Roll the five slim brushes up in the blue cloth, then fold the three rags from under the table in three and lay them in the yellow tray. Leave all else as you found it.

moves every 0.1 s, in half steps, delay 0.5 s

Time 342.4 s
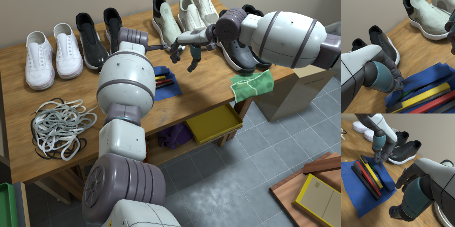C556 R516655417484599495424491564050t522523653i530593654m506594654e637592337 L469662417499600503532503405000t522448655i530432655m506438655e480600276

hold
hold
hold
hold
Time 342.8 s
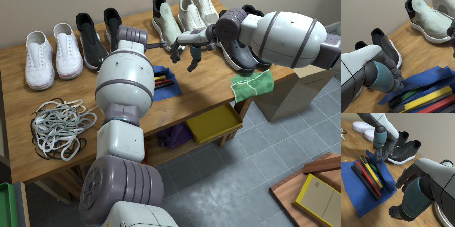C556 R516655417484599495424491564050t522523653i530593654m506594654e637592337 L469661418499600504532505405000t522448655i530432655m506438655e479601276

hold
R491500492502506501500m500499500 L500500500501508498500
R482500482503512503500t500504500i500496500m500495500 L500498500501514496500
R472498471504518505500t500508500i500493500m500492500 L498498501502520491500
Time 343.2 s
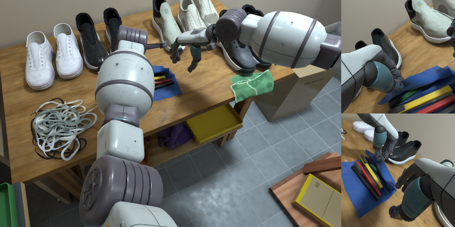C556 R516655417484599495424491564050t522523653i530593654m506594654e637592337 L469660418499600505532505405000t522448655i530432655m506438655e479601276

R467496466505522509500t500510500i500490500m500490500 L500494500505526488500
R464498463507524508500t500511500i500489500m500490500 L498496499504528486500
R462500463507524508500t500510500i500489500m500489500e494536479 L498496499504528486500
R460500464507524508500t500510500i500490500m500495500 L499494502503522491500
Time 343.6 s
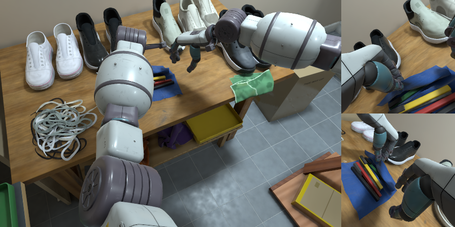C556 R515656416483598496426490566050t522523653i530593654m506593654e637592337 L469660418500600505528505404000t522448655i530432655m506438655e479600275

R459506462507522508500t500503500i500496500m500495500 L500498500502516493500
R461514460508520506500t500503500i500497500m500497500
R459514462510520505500t500501499m500498499 L500498500501502498500
R457518461509520503500t500507498i500495499m500498499
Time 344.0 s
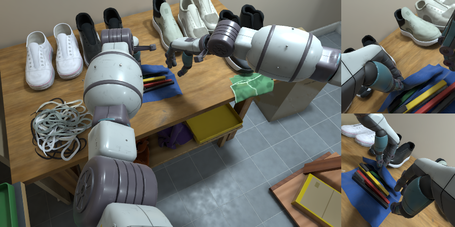C556 R507655409477597504440483578023t522536653i530579654m506579655e637600333 L469659418510599506508506400000t521448655i530432655m506438655e476598276

R455522461509518503500t499502500i500499500m500499500e457542467
R456522463509518503500t500503499i500498499m500499500
R460524464509520503500t501506498i500496498m500497499
R467532468507516502500t500499500i500501500m500501500
